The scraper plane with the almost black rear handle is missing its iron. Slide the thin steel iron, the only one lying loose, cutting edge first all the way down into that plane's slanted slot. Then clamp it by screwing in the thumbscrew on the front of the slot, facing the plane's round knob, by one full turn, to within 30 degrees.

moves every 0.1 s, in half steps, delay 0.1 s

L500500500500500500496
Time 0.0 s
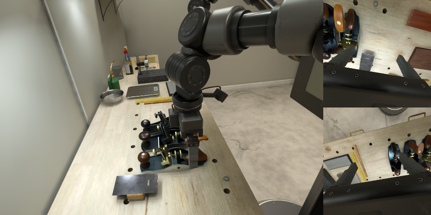C530 R534566458500600500506500400110e585490494 L508588344500600500505500400110e556509304

L488512502500500504500
L468528505500502512491
L448548508499502518500
L432558510499502524496
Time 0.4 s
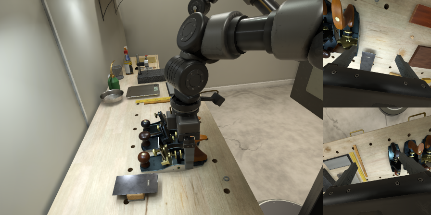C530 R534566458500600500506500400110e585490494 L505591344495600500505500400101e555510304

L426568513499502526500
L422570513499502528495
L422570513499504528500e476566513
L424564511499502528496
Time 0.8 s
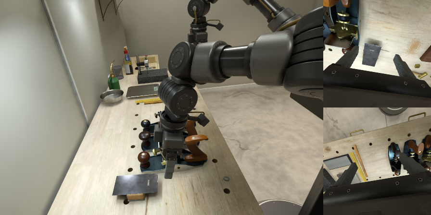C530 R534566458500600500506500400110e585490494 L489606347477597499503500400092e550523308

L432558510499502526500
L442550510501502522500
L460534507501502516500
L480516503
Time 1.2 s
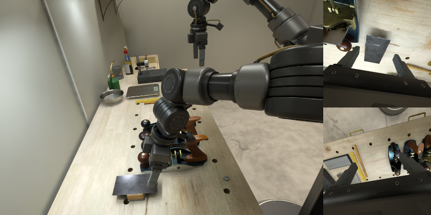C530 R534566458500600500506500400110e585490494 L478616349464593499502500400088e547532310

hold
hold
L500502500
L500522500
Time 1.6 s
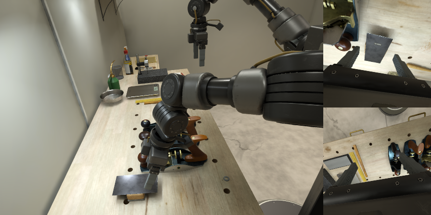C530 R534566458500600500506500400110e585490494 L477616349462593499502500400088e547533310

L500544500
L500554500
L500550500
L500540500
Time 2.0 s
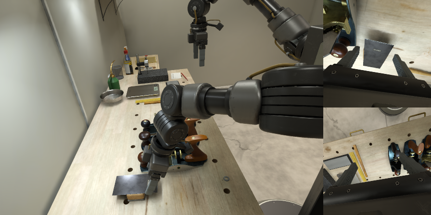C530 R534566458500600500506500400110e585490494 L477624349463593499502500400088e546537310

L500532500
L500518500e498520498
hold
hold
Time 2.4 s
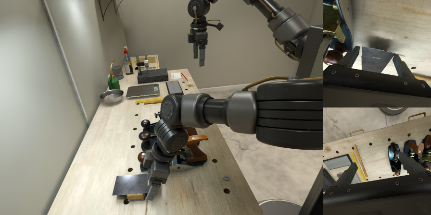C530 R534566458500600500506500400110e585490494 L477629349463593499502500400088e545542311

L500500498500500500460
L500500500500500500460
L500500500500500500460
hold
L502500500500500500460
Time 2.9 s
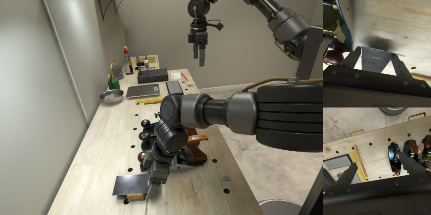C530 R534566458500600500506500400110e585490494 L477629349463593499502500400073e545543311

L502500500500500500490
L500500500500500500490
L500500500500500500490
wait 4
R498502506493498514500e533504529 L502484498
R496504512483496531500 L502466498
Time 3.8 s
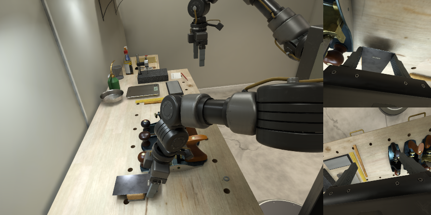C530 R534566458500600500506500400110e587490495 L477629349463593499502500400072e545542310

R497504520476494545500 L504442498
R497504524472494551497 L508428502
R495504524470492557500 L508420502
R493502520470492559500 L506416498
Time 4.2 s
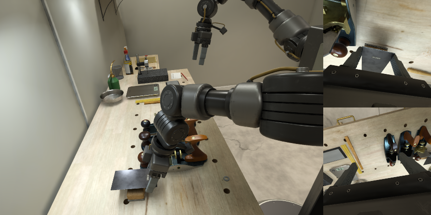C530 R533567461475596486510489401110e598499510 L478620349463593500502500400072e546537309

R493500514470490559500 L512416498500504500500e514440488
R492498512470488559500 L522418499500510500500e515438481
R494496510472486561500 L538432503500518500500e517442467
R496492506474486561500 L550448508500526500500
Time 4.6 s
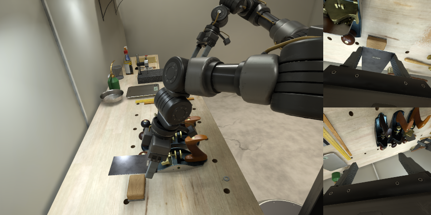C530 R531567465440571463526475407107e618538532 L481603349462593501498500400072e549524305

R496490494478482561500 L556470510500530500500
R493488482482478559497 L556486510500530500500
R493486468488474556500 L556496508500530500500
R494484454494470554500 L556498508500532500500
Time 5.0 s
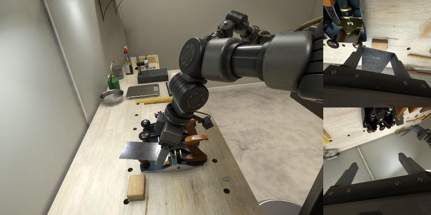C530 R531565464425541449545476414107e625566533 L490597350463593507481500402072e551519298

R498482436502466554500 L558498510500532498500
R497480422506462552500 L560498510500532498500
R497480416510460546500e468510495 L560496510500530498500e513488468
R497482416509460538497 L558496510500532500500e515486469
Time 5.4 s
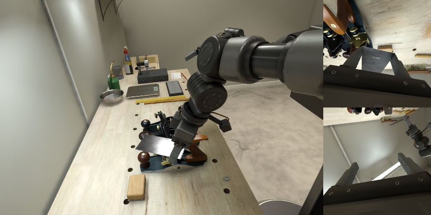C530 R530561451430512430571499429104e624583529 L503597353466593515458499409072e554517289

R499486422505458528500 L558498510500532500500e513488472
R499490428499458518500 L558498510502532500500e511494472
R498496436496456504500 L558496510502530500500
R496504440498458494500 L558496510500530500500
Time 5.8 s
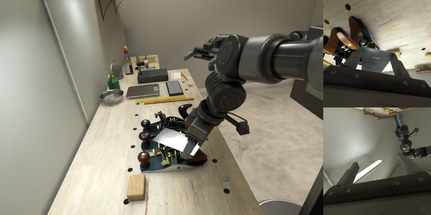C530 R529559438447503415584513448101e616581529 L513596354469593521442499418072e556516284

R494512442510462490500 L556496510500530498500
R492518442520466487497 L554498510500530498500
R490520442530470491500 L546498506500524500500
R488522438538472493500 L538498505500520500500
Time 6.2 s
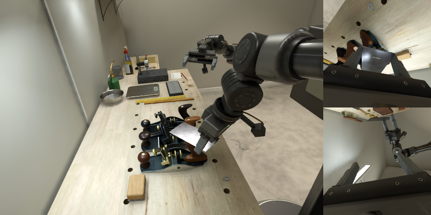C530 R528561425473512404596510474098e593581521 L525596356475593528426500433072e558515280

R486524434544474496500 L522498503
R484526431550472500500 L510498502
R481528425556470504500e369412413
R481526423558468506500e379380408
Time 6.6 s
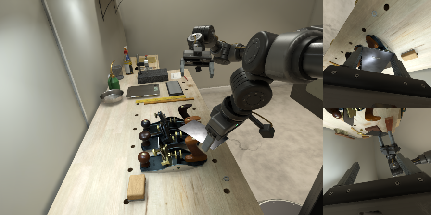C530 R525566414489535407599512493098e575574512 L529596357477593529421500438072e558515279

R481526423560470508497e397358406 L500500498
R481524429558470508500e416352399
R482522435554472510500e434358390
R482520441550472510500e450368382
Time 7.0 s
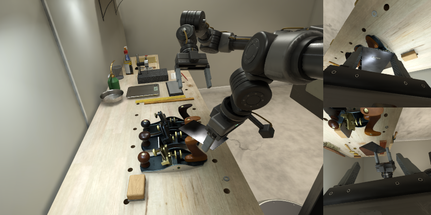C530 R521572398507571430597513522095e551543488 L529596357477593529422500438072e558515279

R480522443548472510500e463376371
R480522441548470510500e475380353
R478520439548470512500e488384334
R480518441548470512497e504396324
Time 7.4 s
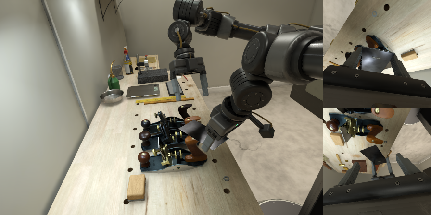C530 R517576387513590457589509545095e546520460 L529596357477593529421500438072e558515279

R480516449542472510500e516416329
R483512459534476509500e525442355
R489508476520486507500
R496502492
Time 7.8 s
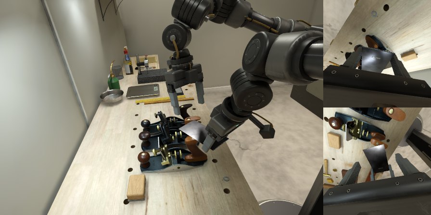C530 R513578377512598485579500561092e549507432 L529596357477593529422500438072e558515279

hold
hold
hold
hold
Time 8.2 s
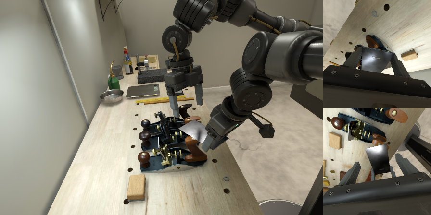C530 R513578377511598486579500562092e549507432 L529596357477593529421500438072e558515279

hold
hold
hold
hold
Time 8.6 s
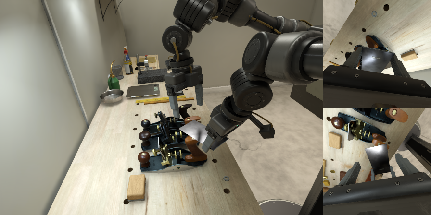C530 R513578376511598486579500562092e549507432 L529596357477593529422500438072e558515279

hold
R500530498500498500496e496506502
R502560496e488522506
R502580498e480536509
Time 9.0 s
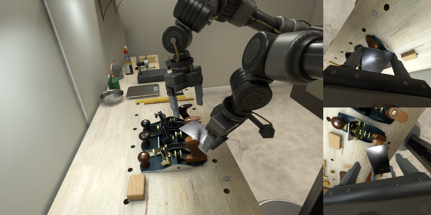C530 R513582376511599486578500562092e548509432 L529596357477593529422500438072e558515279

R500574500500500500500
R500560500
R502544500
R502524498
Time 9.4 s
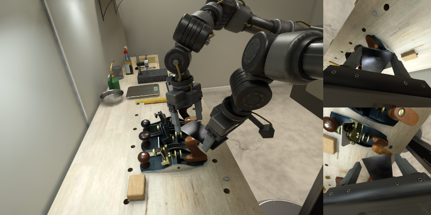C530 R513594376511598487578500562088e546514434 L528596357477593529422500438072e558515279

hold
hold
R502500500500500500460
R502500500500500500460
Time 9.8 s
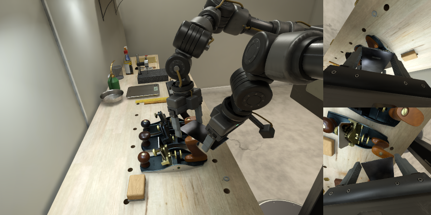C530 R513597376511599487578500562088e545516434 L529596357477593529422500438072e558515279

R500500500500500500460
R500500500500500500460
R500500500500500500490
R500500500500500500490
R500500502500500500490
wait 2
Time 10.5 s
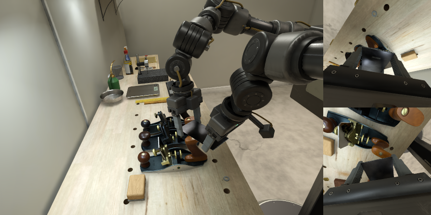C530 R513597376511598487578500562072e545516434 L529596357477593529422500438072e558515279

hold
hold
L502498500500500500528
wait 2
L500500500
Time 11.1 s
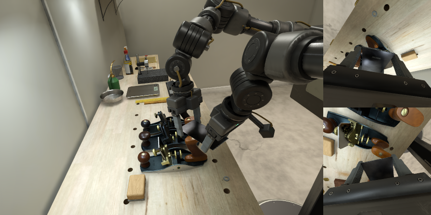C530 R513597376511599487578500562072e545517434 L529596357477593529422500438095e558515279

R502498498
hold
L502500498
L504500496
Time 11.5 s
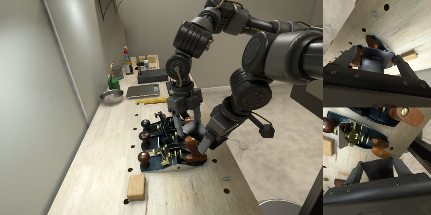C530 R513597376511599487578500562072e545516434 L529596357477593529422500438100e558515279

R492498510 L512496488
R481496525500498500500 L523492471e517490469
R470494545500494500500 L534488457e526486453
R464494559502486504500 L542486446e532488443
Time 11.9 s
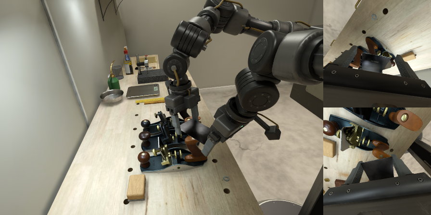C530 R510597380511599487577500564072e545516435 L532595352477593529422500438100e561513274

R464496567502476506500 L542484446e534488445
R469496571504468510500 L540486451e534490447
R472498569504464510500 L531490465500502500500e527492463
R472498569504462510500
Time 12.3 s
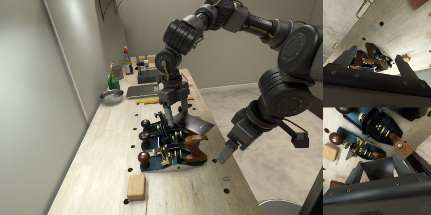C530 R504596392508599490566502575072e545514439 L539592343477593529422500438100e566512266

R472498567504460510500
R472498569504460510500
R472498569504462510500
R472498567504462510500e505496534
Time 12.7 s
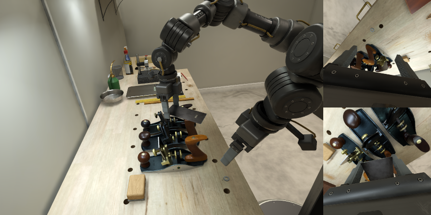C530 R498596406503600495541503591072e547511445 L540592342477593529421500439100e567511264

R474498567504462510500e501504538
R474498567504462510500e502508542
R472498567504462510500e503504540 L500500500
R474498565504462510500e503506540
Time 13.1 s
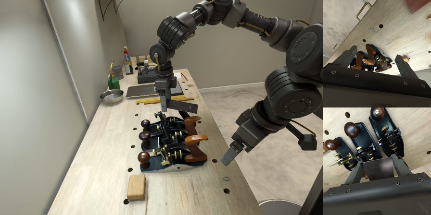C530 R493596419497600498516502599072e548511453 L540592342477593529421500439100e567511264

R476498561504464510500e503506538
R480498553504470508500
R485498537502478506500
R493496518
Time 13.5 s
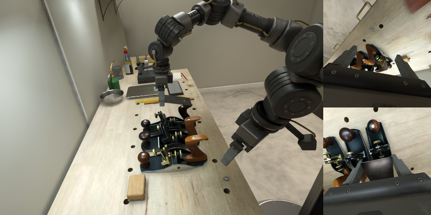C530 R489596429493600500497500600072e548512458 L540592342477593529421500439100e567511264

R498498504
R500498500502500500500
hold
hold
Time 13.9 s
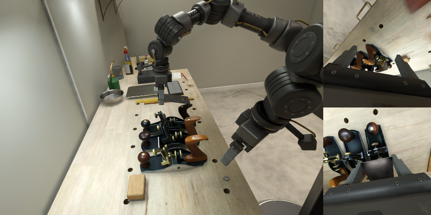C530 R489596430491600500494500600072e549512459 L540592342477593529421500439100e567511264

R490488498498500510500
R476478497497500522500e507502534
R466468497497498532500
R464464497497498538500
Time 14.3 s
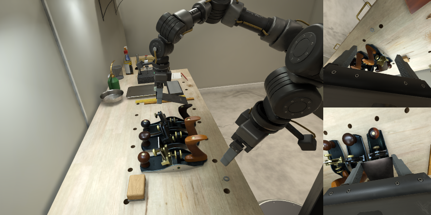C530 R485592430480598499494500600072e550512464 L540592342477593529421500439100e567511264

R462460497497498540500
R464458495496500542500
R466460493496500542500
R470462495496500542500
